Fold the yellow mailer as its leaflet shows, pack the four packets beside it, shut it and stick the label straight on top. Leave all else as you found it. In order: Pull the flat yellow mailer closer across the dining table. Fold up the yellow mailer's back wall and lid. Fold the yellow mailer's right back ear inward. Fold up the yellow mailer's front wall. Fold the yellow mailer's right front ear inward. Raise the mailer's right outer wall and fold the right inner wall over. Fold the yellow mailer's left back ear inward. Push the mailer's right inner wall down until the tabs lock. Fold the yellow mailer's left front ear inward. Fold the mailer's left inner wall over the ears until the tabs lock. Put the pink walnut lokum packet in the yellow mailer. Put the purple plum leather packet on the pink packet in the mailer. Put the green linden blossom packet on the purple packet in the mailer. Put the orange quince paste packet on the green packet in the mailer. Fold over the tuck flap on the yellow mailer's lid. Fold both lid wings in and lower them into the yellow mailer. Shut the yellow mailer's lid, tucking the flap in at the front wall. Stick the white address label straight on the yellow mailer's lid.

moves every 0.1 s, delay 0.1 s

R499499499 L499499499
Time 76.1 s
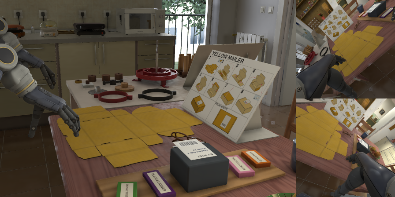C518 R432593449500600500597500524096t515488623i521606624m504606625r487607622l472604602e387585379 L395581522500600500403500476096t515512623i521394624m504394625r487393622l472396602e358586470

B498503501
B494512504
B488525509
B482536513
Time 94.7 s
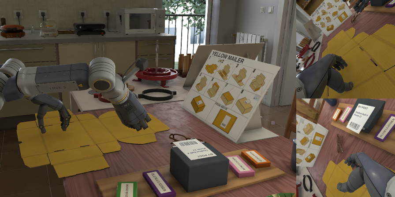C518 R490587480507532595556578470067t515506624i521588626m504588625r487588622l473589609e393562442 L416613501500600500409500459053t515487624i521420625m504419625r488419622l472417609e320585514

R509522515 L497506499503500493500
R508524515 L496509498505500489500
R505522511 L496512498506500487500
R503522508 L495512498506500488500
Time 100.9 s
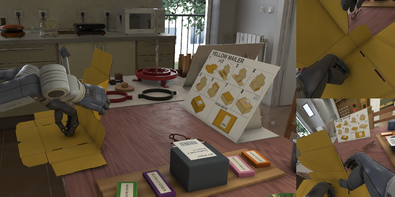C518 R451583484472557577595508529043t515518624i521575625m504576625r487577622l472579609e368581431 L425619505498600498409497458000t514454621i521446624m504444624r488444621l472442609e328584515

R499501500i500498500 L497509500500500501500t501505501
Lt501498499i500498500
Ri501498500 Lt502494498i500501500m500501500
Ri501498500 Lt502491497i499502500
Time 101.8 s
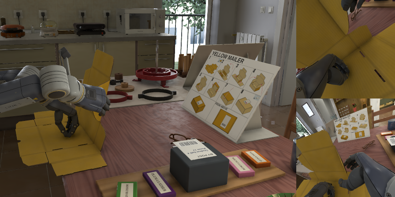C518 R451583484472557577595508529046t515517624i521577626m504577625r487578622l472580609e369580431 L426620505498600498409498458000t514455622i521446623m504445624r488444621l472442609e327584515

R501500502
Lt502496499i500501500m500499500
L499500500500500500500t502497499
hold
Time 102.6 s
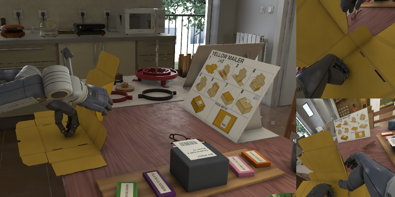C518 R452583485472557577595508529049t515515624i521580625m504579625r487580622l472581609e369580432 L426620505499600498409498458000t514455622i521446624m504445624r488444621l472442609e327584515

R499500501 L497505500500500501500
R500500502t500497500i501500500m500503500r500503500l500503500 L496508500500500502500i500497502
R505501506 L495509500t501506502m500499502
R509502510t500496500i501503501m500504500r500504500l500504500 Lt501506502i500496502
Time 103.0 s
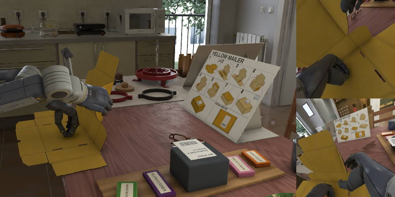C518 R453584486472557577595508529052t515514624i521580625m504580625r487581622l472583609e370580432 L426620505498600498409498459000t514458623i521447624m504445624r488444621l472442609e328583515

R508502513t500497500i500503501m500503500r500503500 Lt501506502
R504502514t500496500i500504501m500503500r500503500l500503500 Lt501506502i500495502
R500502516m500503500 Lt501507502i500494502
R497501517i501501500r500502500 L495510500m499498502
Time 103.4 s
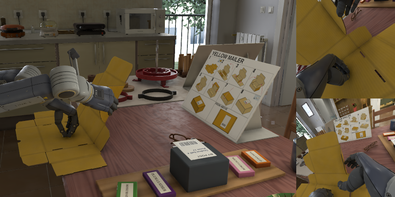C518 R456585490472557577595508529061t515510624i521586626m504584625r487585622l472587609e372578434 L426619505498600498409498459000t514460624i521447625m504445625r488444621l472442609e328584515

R495500517 Lt502508502i500493502
R492499515t500501500i501498500m500499500r500499500l500499500
R491499511t500502500i500501500m500499500r500499500 Li500492502m500497502
R490498506t500507500i500498500m500498500r500496500l500497500 Lt502507502
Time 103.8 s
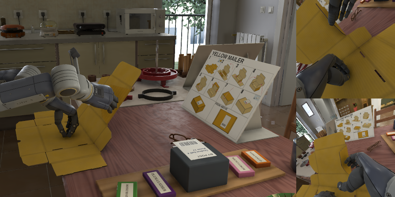C518 R454585497472557577595508529062t515509624i521587626m504585625r487585622l472587609e370579435 L426619505499600498409498459001t515461624i521446625m504445625r488444621l472442609e328584515

R489497500501500500500t501516499i499493500m500496500 Li500492502
R488497496t501520498i500490500m500495500r500497500l500497500 Lt501507502
R488497494t500499500i500496500r500497500l500497500 Li501493502
R488497494t499495500i500495499m500495500r500495500l500496500 Li501493502m500497501
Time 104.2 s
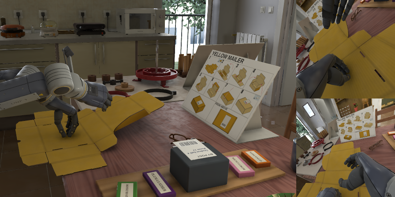C518 R449584497472557577595508529040t516525623i521580626m504581625r487582622l472584610e367581433 L426619505498600498409498459003t515463625i521444625m504445625r488444621l472442609e328584515

R490498495t499492501i500497500
R493499496l500497500
R497499498 Lt500504501
R499499500
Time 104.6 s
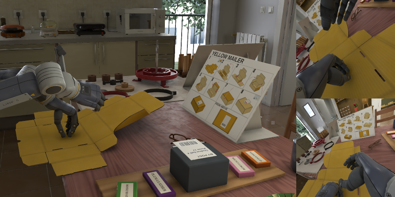C518 R445583494472557577595508529045t515517624i521577626m504577625r487577622l472580610e364582431 L425619505498600498409498459005t516464625i521444625m504444625r488444621l472442609e328584515

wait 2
Lt500503500m499498501
hold
R501501500 Lt499502500i500495502
hold
Lt499500500
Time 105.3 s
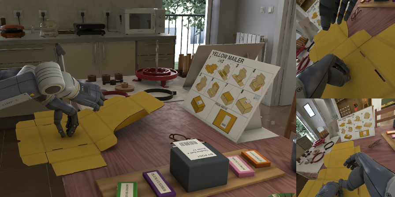C518 R445583495471557577595508529044t515517624i521576626m504577625r487577622l472579610e364582431 L426619505499600498409498459006t515465625i521444625m503444625r488444621l472442609e328584515

hold
Lt499499500m500498501
Lm501498501
R501500500500501501500t500497500i500503500m500502500r500502500l500503500 Lt499498500i501493501
R504501499499502502500 Lt499498500
R509501497499504504500t500495500i500505500m500505500r500505500l500505500
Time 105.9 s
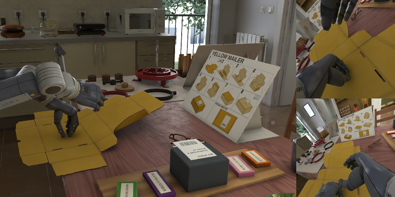C518 R446583494472557578595509528047t515516624i521578626m504577625r487578622l472580610e365581432 L425619505499600498409498458006t515464625i521444625m504443625r488444621l472442609e327584515

R514502496499507506500 Lt499498500
R518502495499509509500t500495500i500505500m500506500r500505500l501504500 L497511500t499498499
R522503494499511511500l501503500 Lt499497499m500500501
R524503494499512512500t500495500i500505500m500505500r500505500l500505499 Li501496502
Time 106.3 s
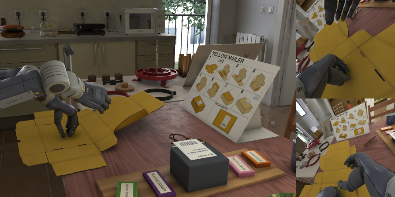C518 R452584492474555580596520517057t515511624i521583626m504583625r487583622l472585610e369579434 L425619505498600498409497459006t516464625i521443625m504443625r488444621l472442609e328583515

R525504494499513513500 Lt498497499
R526504493500514513500t500495500i500505500m500504500r500505500l500504499 Lt498496499i500496502
R525504494501514513500 Lm499499501
R525505494502513513500t500495500i500504500m500504500r500505500l501501500 Lt501500500
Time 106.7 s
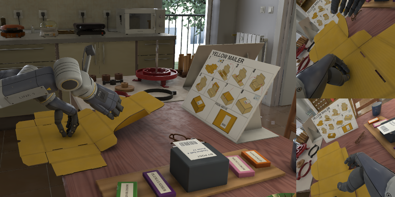C518 R464586490480550584592539498067t515506624i521588626m504588625r487588622l472591609e377575438 L426619505499600498409498458001t514461624i521445625m504445625r488444621l472442609e328584515

R525505495502513513500m500503500r500503500l500502499 Lt501502500
R524505496502514512500t500495500i500504500m500505500r500505500l500504498
R524506497503514512500
R523508498504513512500t500495500i500505500m500505500r500505500l499506497
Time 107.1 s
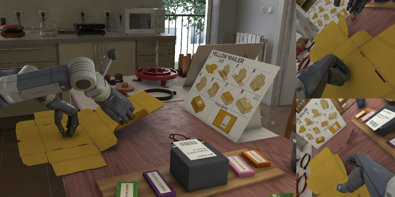C518 R475588488489544589581557482076t515501624i521592626m504592625r487593622l473591608e384569441 L426619505499600498409498458002t515462624i521445625m504445625r488444621l472442609e327584515

R522509499504513511500 Li501493501
R520516503504513510500t500495500i500505500m500505500r500504500l499506497 Lm500498501
R519526510505513510500l499506497
R515530516505512509500t501497500i500503500m500503500r500503500l499506497 Lm500497502
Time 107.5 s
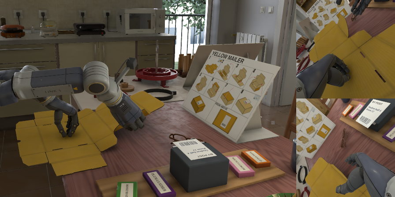C518 R486594489500536593565571473087t514496624i521598626m504597625r487598622l473594607e390564443 L426619505499600498409498459003t515462624i521444625m504445625r488444621l472442609e327584515

R509528520504510507500m500502500l499506497 Lt500500501
R502522523503507505500
R495512525 Li500494503
R490506526500501501500 Lt501501501m500498502
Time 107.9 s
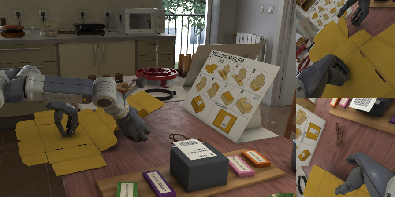C518 R489604498508531595554579470091t515494624i521600626m504600625r487600622l473596606e392561445 L426619505499600498409498459003t515461624i521443625m504444625r488444621l472442609e328584515

R487502527
R487501527
R487501527
R488500526
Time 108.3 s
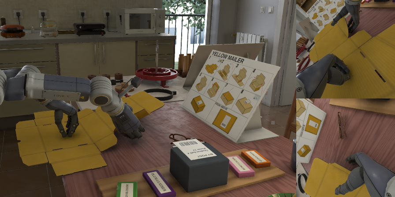C518 R484605510508531595554579470091t515494624i521600626m504600625r487600622l473597606e389562449 L426619505499600498409498459003t515462625i521444626m504444626r488444621l472442609e327584515

R489498523500499499500 Lt500501499i500494501
R489494516498496497500t500503500m500499500r500499500l500502499 Lm500497501
R489487507496492494500t500507501i500498500m500498500
R488481502495489492500t500508501i500497500m500497500r500497500l499499501
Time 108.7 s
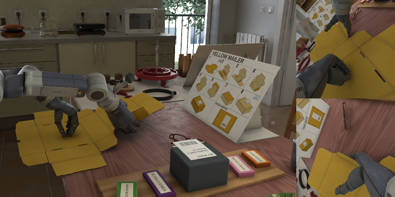C518 R479604518506533594557576470089t515495625i521600626m504600625r487600622l473598606e386562451 L426619505499600498409498459003t515463624i521445625m504445625r488444621l472442609e327584515

R488478498495487490500t500507501i500496500m500497500
R488477495495486489500r500496500
R487478493496486489500t500504500i500497500m500497500r500495500l500501500 Lt500499500
R486479492496486488500t500505500i500496501m500497500r500495500 Li501494501
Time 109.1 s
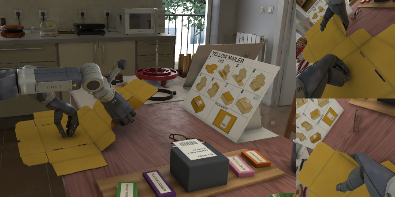C518 R473595516494540591573564477078t516503626i521596626m504597625r487596622l472597606e382566450 L426619505499600498409498459004t515463624i521444625m504444625r488444621l472442609e327584515

R484480490496486488500t500506500i500496501m500497500r500496500
R483482489497486488500t500507500i500495501m500497500r500497500l500499501 Li501494502
R482484488498486488500t500507500i501494500m500496500r500497500l500499501
R482486487498486488500t500507499i501493500m500496500r500497500
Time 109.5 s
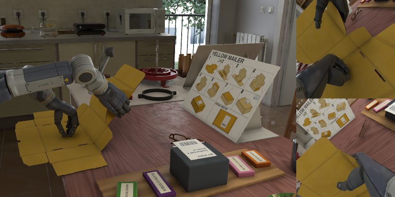C518 R466588511483547587586550490068t516510626i520593626m504593625r487591622l472596606e378571446 L426619505499600498409498458003t515462624i521444625m504444625r488444621l472442609e327584515

R481488487499486488500t500508499i501493500m500495500r500496500e491509491
R480490486499486488500t500509499i500492500m500494500r500495500l500499501e490509491
R480492485500486488500t500511498i500489499m500491499r500493500l500498501
R479494484500486488500t500506499i501492499m500493500r500492500l500499500 Lm500496502
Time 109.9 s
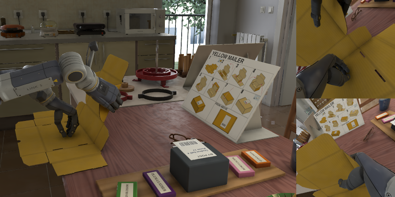C518 R457584505475552582594533507051t516520625i520585626m504586625r487586622l473594607e373575441 L426619505499600498409498458003t515462624i521444625m504444625r488444621l472442609e327584515

R477496483501487487500t499489500i501500499m500498500r500497499l500492502
R476499483501489487500t499489501i501501500m500498501r500496499l500490501
R476502483502492487500i500501500l500492501
R482503486502494490500r500495499l500495499 Lm499496502
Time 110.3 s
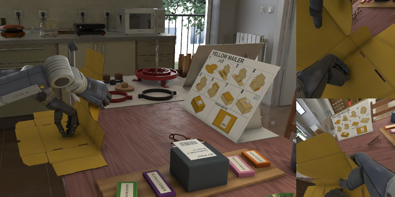C518 R447582499471556578596514525052t515514624i521581625m504582625r488583622l473583610e365581433 L426619505499600498409498458003t515462624i521444625m504444625r488444621l472442609e327584515

R492502492l499501499
R499502497
Rr499496500 Li500495502
hold
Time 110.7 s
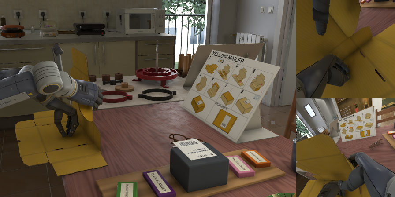C518 R443583496472557577595507530052t515514625i521580625m504580626r488581621l472583609e363582431 L426619505499600498409498458003t515462624i521444625m504444625r488444621l472442609e327584515

R496502496500499498500t500503500i500498500m500498500r499499500l500498500 L495511499501500501500
R488505491501496494500t501508499i500496500m500497499r500499500 L495511499502500499500
R483507488502494492500t501512499i500494500m500496499l500498500 L494511499504500495500i500497501m500499501
R482509487502493491500i500494499m500496499l500494500 L493511499506500491500
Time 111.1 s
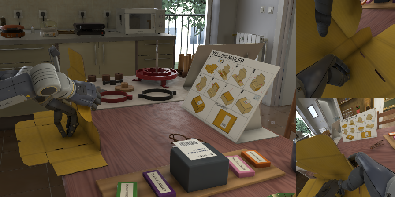C518 R440584494472558577594500534045t515518624i521578625m504579625r488581622l472581609e359584427 L426619505503600500409503458003t515462624i521444626m504444625r488444621l472442609e324584515

R485509488502494492500t500496500i500501500m500499500r499496500l500499500 L493511499507499488500t500501501i500498500
R489509490502496494500i500502500m500499500 L494511499508499485500i500501499
R492509492501497495500t499491501r499495500l500501500 L495511499509500484500t499499501i500507499m500507499r500504500l500505500
R494508494501498496500t499497500m500498500 L495512500509500483500
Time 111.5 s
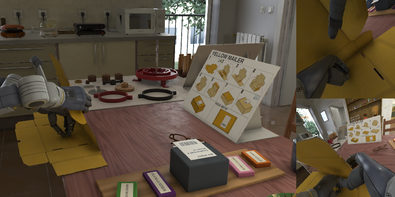C518 R433586490472558576590487542045t515518624i521577625m504578625r488580622l472580609e353585422 L424619505524597510412526459001t516459623i521443626m504443626r488444621l472442609e313586514

R495508494501498497500t500504500i500499500m500499500r500499500l500495500 L496511500509499483500t499500501i500506499r500504500
R494509494501498497500t500510499i500496500m500499500r500498500 L496510500508499483500t500501500i500506498m501502499r500503500
R494510494501498496500m500499500 L496510500508500483500t501492497i499511496m501504498
R493511495502497496500t500505500m500497500l500497500 L496510500509500483500t502483492i498517493m501507496
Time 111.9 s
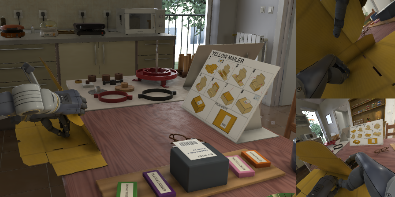C518 R430589488474559577587480545040t515522624i521575625m504577625r488579622l472575609e349586419 L423620504548585522423553464000t516453622i522445626m504449626r488448621l472447609e304586513

R492512494502496496500t500501500r500499500l500497500 L497509500509500483500t503477488i498521491m500509495
R491514493502496495500t500499500i500501500 L497508500508500483500t502481490i498519492m500508496r500504500l500504500
R491517493503496494500t500498500i499500500m499499499 L497507500508500483500t503486494i500516494m500506498
R490519493504495494500t499498500 L497506500507500484500t502492496i500513495m501504498
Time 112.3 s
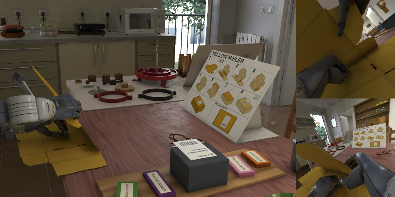C518 R426592485475558577582470549037t516523624i521574625m505576626r488578622l472572609e345586415 L423621504568566532440575473000t514451621i522447626m503450625r488451622l472449609e304586513

R490521493504496492500t499498500 L498506500506500486500t501498499i497508497m501503499
R490524494506496491500i501501500m500499500l501500500 L498505499505500489500t501502501i498506498m501501499
R490526495507497491500 L499504499503500493500m501502499r500496500l500496500
R490527495508497490500 Lt501500500i499508497r500496500
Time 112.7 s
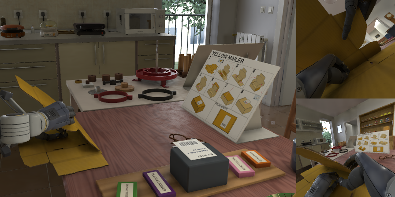C518 R421599483480555581573454550040t516520624i521574625m504576625r488579622l473573609e339586410 L422620504579549537456587479000t515452622i522445627m504450625r488453621l472451609e308586514

R493523496507498492500t499500500l499500500 L500505500501501499500t501498499i499509497
R497517499504498497500r499500500l499500500 Lt501497499i499510497m500503499
R502508501499498504500m500499500r500499500l500499500 Lt501495498i499510496
R507496504494499511500t500501500m500499500r500499500 Lt501494498i499511496
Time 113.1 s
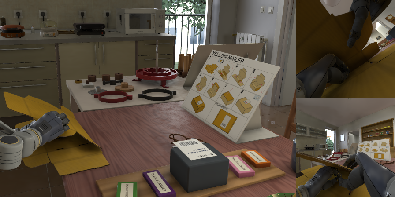C518 R419604481485551585566441547042t516520624i521575625m505578625r488581622l473576609e338585409 L422620504580548537456588480000t515452622i522446627m504450625r488449621l472447609e308586514

R512488507491500516500t500499500i500502500m500501500r500501500l499500500 Lm500503498
R516483508490501518500t500498500i500503500m500502500r500502500l499501500 L500505501500500500500t501501500i499507498m500501499
R518481509490503518500i500502500r500501500 L500504501499500502500t501502500i499506498
R519480510492506517500t500498500i500502500m500502500r500502500l500502500 L501503501497500506500t500507501i499503499m500498500r500498500l500498500
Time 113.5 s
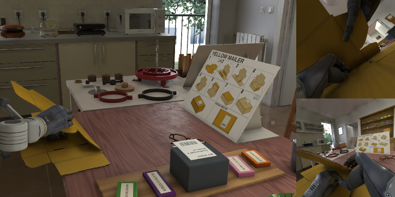C518 R423597483476557579577461551045t516518624i521577625m505579625r489582622l473577609e343586414 L422621504579550536455587479000t515451622i523445627m504449625r488449621l472447609e307586514

R520481510493508515500t500494500i500505500m499505500r499505500l500507500 L502503502496500510500t500511502i500499499m500495500r500495500l500495500
R520481511494509514500t499492500m499505500 L502502502494500514500t499513502i500495500m500494500r500495500l500495500
R520483511495509514500t499492500i500505500m499506499 L503501503493500517500t499516503i500497499r500495500l500496500
R520486511496508513500t499496500m499504499r500499500l500502500 L503501502492500517500t499518504i500499499
